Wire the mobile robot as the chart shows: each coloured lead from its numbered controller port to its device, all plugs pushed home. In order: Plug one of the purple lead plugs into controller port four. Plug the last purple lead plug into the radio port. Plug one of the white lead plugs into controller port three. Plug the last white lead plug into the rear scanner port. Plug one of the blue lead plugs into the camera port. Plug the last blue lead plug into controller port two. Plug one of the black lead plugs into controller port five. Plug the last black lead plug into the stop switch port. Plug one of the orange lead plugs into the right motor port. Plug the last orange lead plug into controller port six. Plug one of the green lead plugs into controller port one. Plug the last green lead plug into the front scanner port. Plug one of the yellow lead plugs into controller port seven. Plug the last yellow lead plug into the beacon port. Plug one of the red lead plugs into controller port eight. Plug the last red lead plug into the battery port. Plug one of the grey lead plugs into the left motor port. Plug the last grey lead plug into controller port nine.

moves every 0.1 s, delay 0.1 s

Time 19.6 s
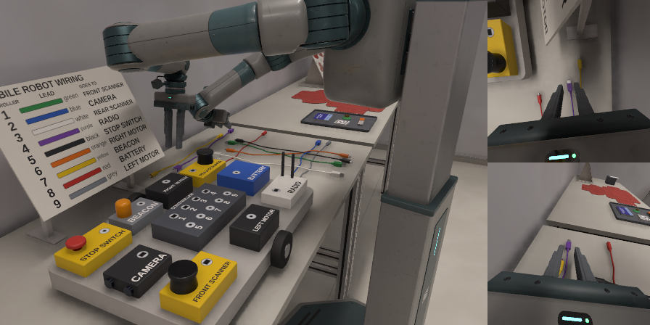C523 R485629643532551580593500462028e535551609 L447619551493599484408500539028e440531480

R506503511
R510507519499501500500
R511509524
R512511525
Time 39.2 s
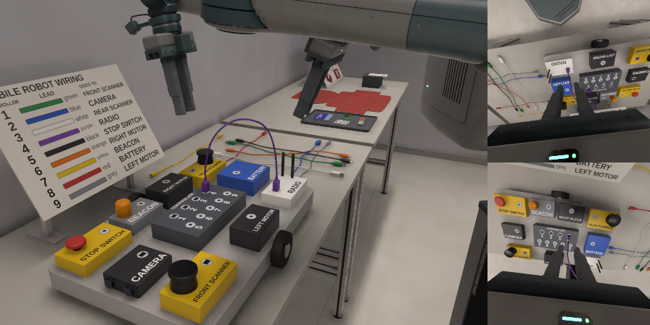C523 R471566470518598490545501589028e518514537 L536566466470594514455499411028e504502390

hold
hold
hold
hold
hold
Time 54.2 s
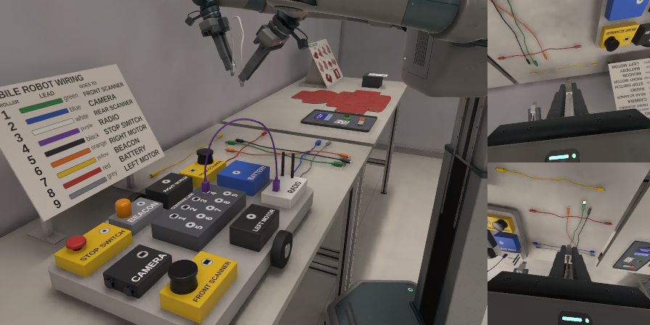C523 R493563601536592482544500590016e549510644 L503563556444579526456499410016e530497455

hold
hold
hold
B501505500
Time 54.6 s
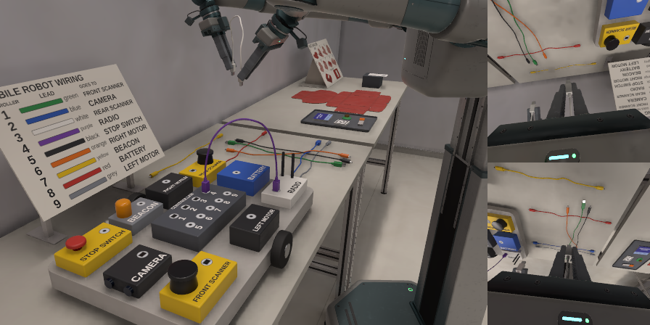C523 R494563601536591483544500590016e549509643 L503563556444579526456499410016e530497455

B503513500
B505523500
B507532500
B509541500
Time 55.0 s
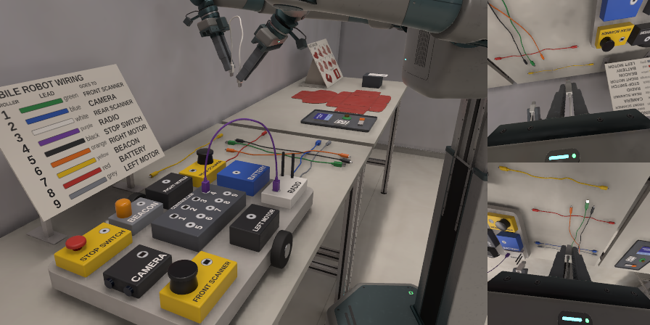C523 R492563596536591482544500590016e547509638 L501563551444579526457499410016e528497450

B511549500
R501498499 B513555500
B514560500
B515564500
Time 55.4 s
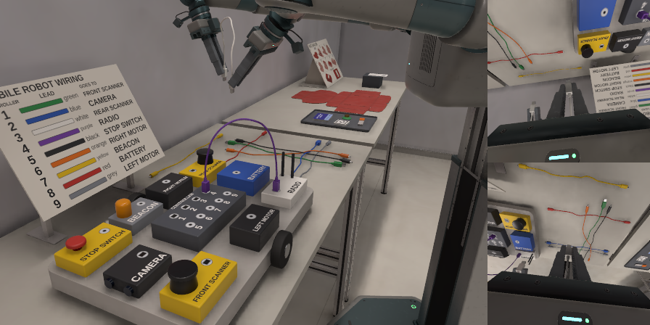C523 R485563570536592483544500590016e541509612 L495563526444579526457499410016e522497424

B515568501
B515569501
B516569500
B516568500
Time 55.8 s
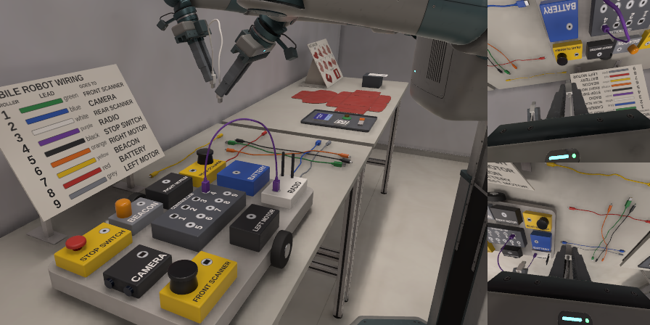C523 R478563541536592483544500590016e533509584 L487563496444579526457500410016e514497395

B515566500
B514562501
B513556501
B511549500
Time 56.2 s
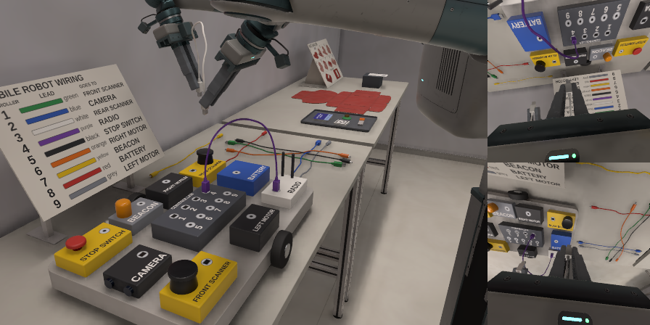C523 R472563518536592483543500590016e528509563 L481563473444579526457500410016e509497375

B509542500
B507534500
B505525500
B504515500
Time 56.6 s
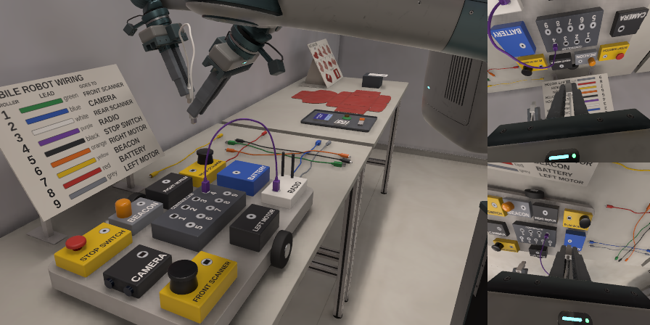C523 R467563500536592483544499590016e523509543 L477563455444579527457500410016e504497355

hold
hold
hold
hold
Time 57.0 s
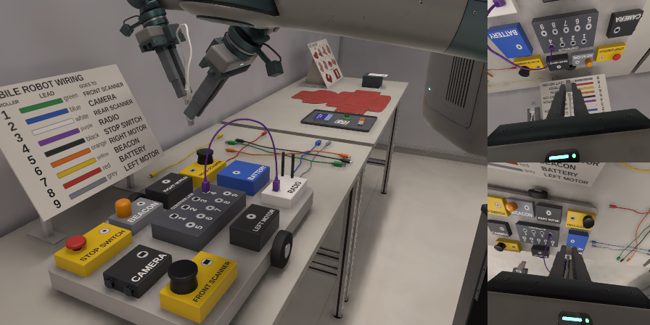C523 R467563499536592483543500590016e522509541 L476563454444579526457499410016e503497353

hold
hold
hold
R502504500 L501504499
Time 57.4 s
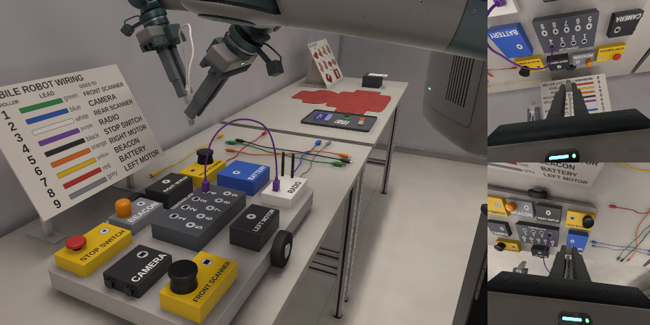C523 R467563499536592483543500590016e522509541 L476563454444579526457499410016e503497353

R502510501e499501498 L502510500
R502523500e499503498 L502522500
R502534499e498511498 L502534500
R502546499500501500500e498521499 L501545499501501500500
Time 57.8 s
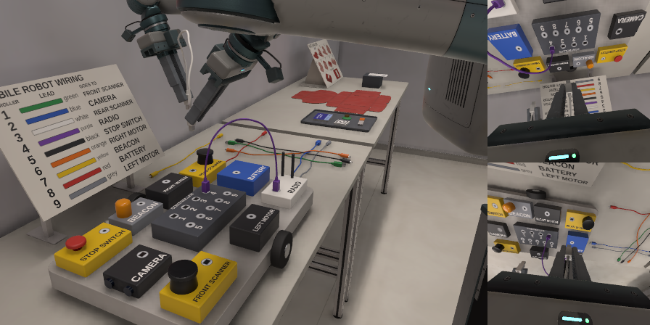C523 R467569499537591483544500590016e522510542 L476569454444579526457499410016e503502354

R502554499 L501551500
R503557500 L501555500
R503555500e500522497 L501553500501501501500e499540502
R503551500500500500500e497526493 L502549499e500535501
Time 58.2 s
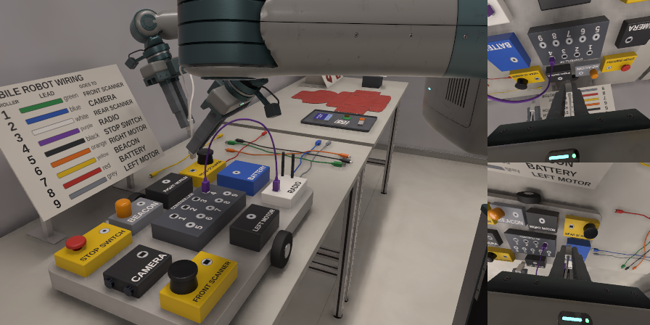C523 R467586499537591482544500590016e522517542 L476585455445579527456500410016e502511354

R502546499e495525490 L502545499
R502539499 L502538498
R501532499 L501532499
R501523499 L501523499
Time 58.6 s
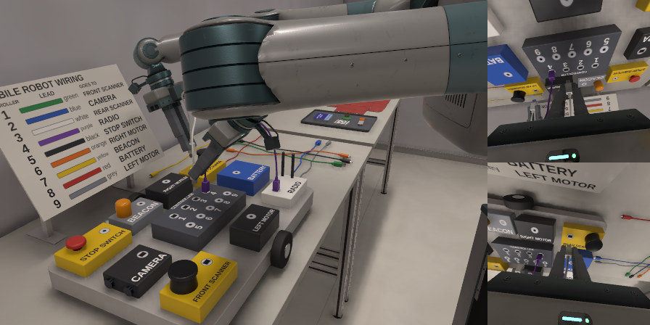C523 R468603500537591482544500590016e522527540 L476601455444578528455500410016e502525355

R501515499 L502515499
R501507499 L501507499500500500500
hold
hold
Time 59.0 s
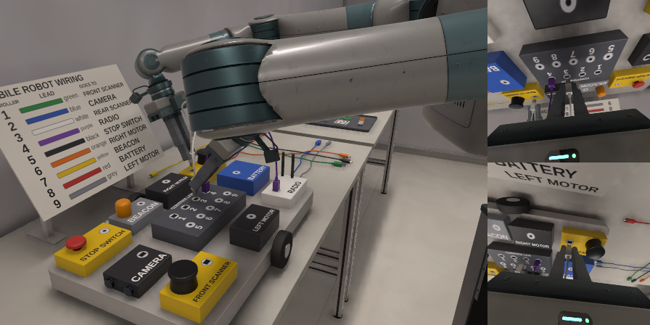C523 R467607500537591482544500590016e522529540 L476605455444578528455500410016e503528355

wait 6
L501498499
hold
hold
R502500499 L501500500
R502503499500501500500 L501503500
R502505500499501499500 L502505501
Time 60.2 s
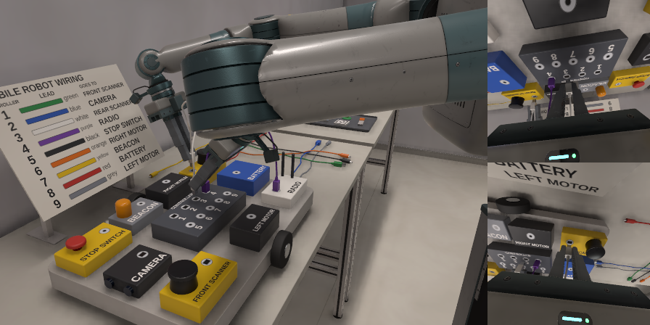C523 R467607500537591482544500590016e522529540 L476605455444578528455500411016e503528355

R502507500 L502507501
R502508500 L502508501
R502508499 L501508500
R501506499 L501507499
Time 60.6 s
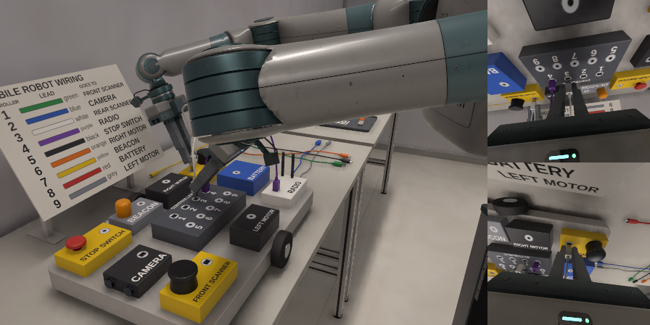C523 R468610500538591481545500589016e522531539 L476607456444578528455500411016e503530356

R501504499 L501505499
hold
L501502499500500499500
hold
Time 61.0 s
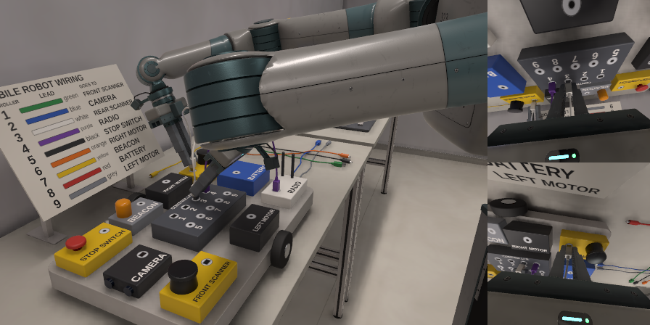C523 R468611500538591481545500589016e522532539 L476609455444578528455500410016e503532356

hold
hold
R502504499 L501504499
R502507499 L501506499
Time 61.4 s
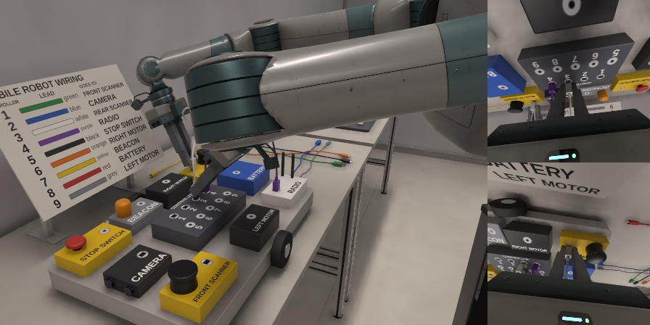C523 R468611500538591481545500589016e522532539 L476609455444578528456500410016e503531356

R502509499 L501509499e501505502
R502510499 L501510499e501505504
R502512499 L501511499e501506503
R502513499 L501513499e501507502
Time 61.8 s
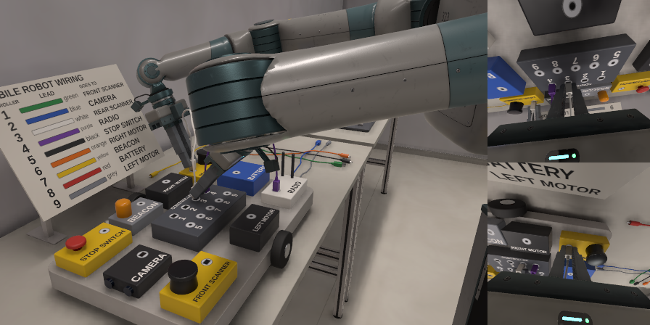C523 R468613500538591481545500589016e522533538 L476611455444578528456500410016e503532357

R502512499
R502509499
hold
hold
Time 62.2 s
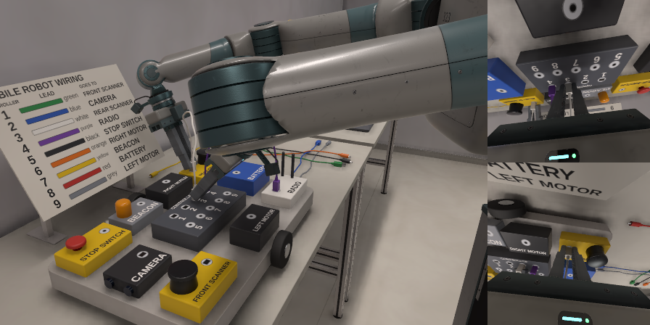C523 R468614500538590481545500589016e521534537 L476612455443577528455500410016e503533357

R502504499 L501503499500500499500
R502499499500500500512 L501499499500500500512
R502498499 L501498499
hold
hold
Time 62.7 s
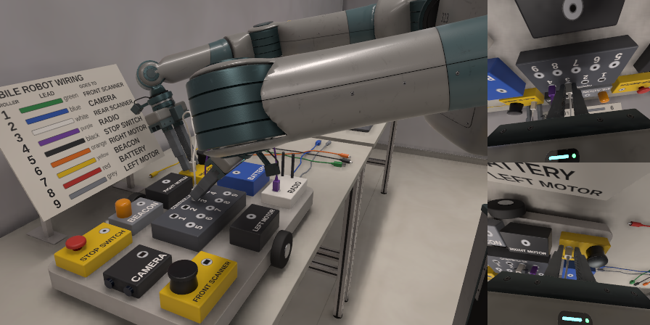C523 R468614500538590481545500589028e522534538 L476612455443577528455500410016e503533356

hold
hold
L501498499
R500496499 L503496499
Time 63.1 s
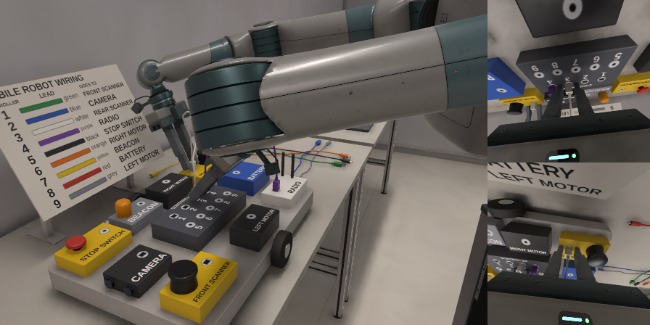C523 R468613500538590481545500589028e522533538 L476612455443577528455500410028e503533356

R498492500 L505492497
R495483502 L510485495
R493475503e495486493 L513478492
R492464504501500502500 L516468491499500498500e497475493
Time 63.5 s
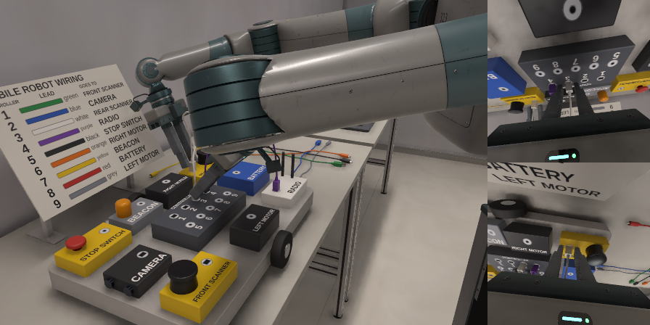C523 R466610501538590480545500589028e521531538 L478609455443577528455500410028e503531355

R491455504503500505500 L517460491498500495500e497466496
R492446504504500508500 L516450492496500492500e497455498
R493440504506500511500 L514443493494500489500
R494436503507500514500 L512438494493500486500
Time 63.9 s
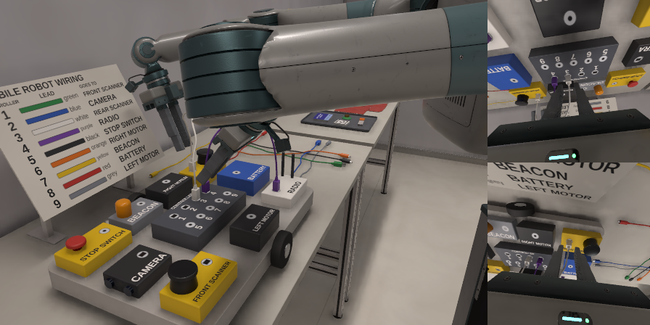C523 R463598502534593483545500589028e522523540 L482597452447580527456501410028e502522354

R495435502508500515500 L511436494492500484500
R496438501507500515500 L510438495492500484500e504448503
R497445501506500513500e509470510 L509444496493500486500e505456505
R498458501505500510500 L507457497495500489500e505468505
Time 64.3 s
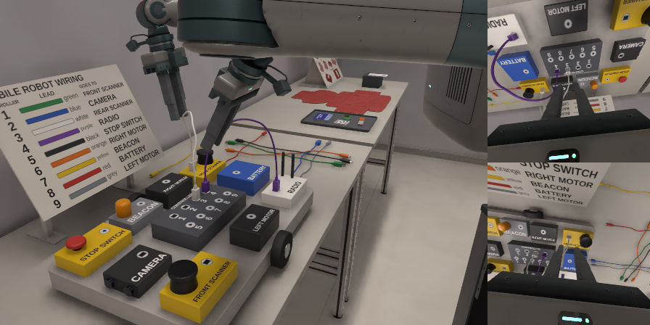C523 R461577503518598491545500589028e526511547 L486577451461590520456500410028e502504354

R499470500503500506500 L506470498497500493500
R500484499502500503500 L504484498498500496500
hold
hold
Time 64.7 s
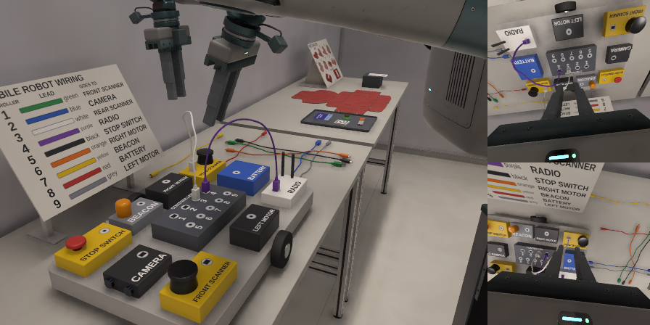C523 R460565504508600495545501589028e529504550 L488565450470594515456500410028e504494355

R501499499
hold
hold
B499498497
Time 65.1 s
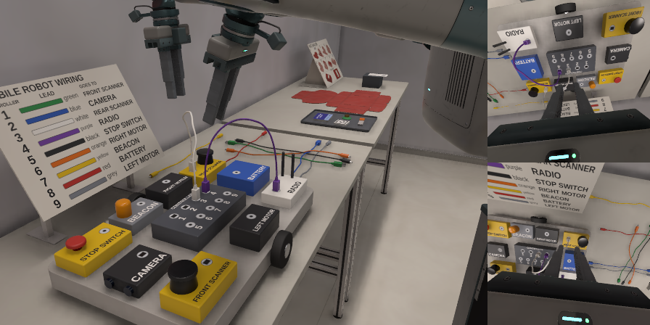C523 R460565504508600495545501589028e529504550 L488565450471594515456500410028e504494355

B497492488
B493484475
B489476462
B485469450
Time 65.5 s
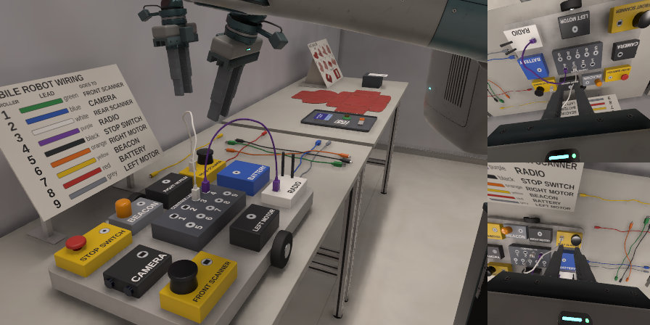C523 R466565515508600496549500587028e535504556 L491565460472594517451501413028e503494363

B481463440
B478458432
B477455427
B476454423
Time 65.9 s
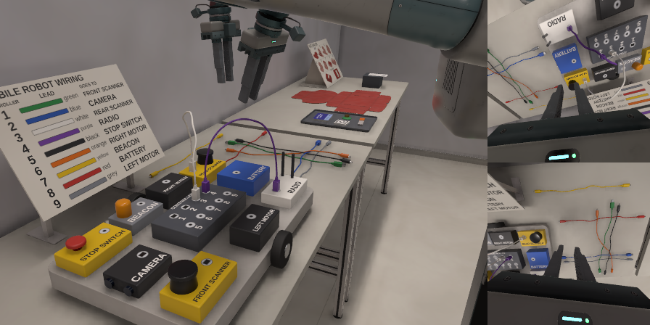C523 R495565560507600494564500577028e567504585 L509565501475594521436501423028e503494399

B475453422
B475454423
B477456427
B480460433
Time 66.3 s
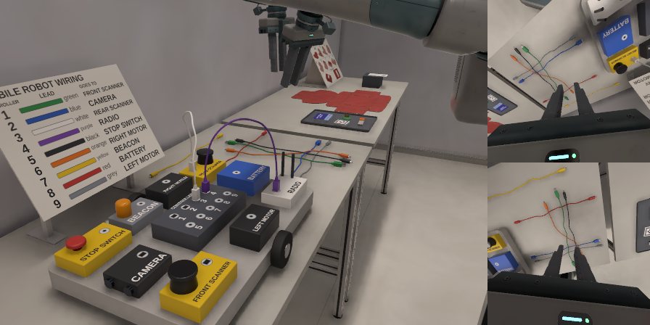C523 R541565605505600492580501561028e616504613 L542565544480595526421500439028e513494446

B483465442
B486472453
B489479465
B494487478
